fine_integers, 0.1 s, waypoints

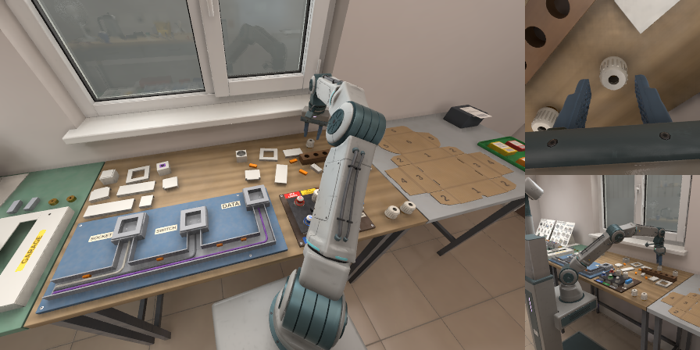R 636 -317 71, 5 -6 -100, 69 72 -1, 45. Base. Camera 2 124 549, 68 -22 -70, -31 -95 0
63584,-31712,7139,11492,28507,-524,4533,0,0,0

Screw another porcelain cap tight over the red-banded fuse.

63809,-31859,6802,11462,28449,-537,4533,31,-2,2
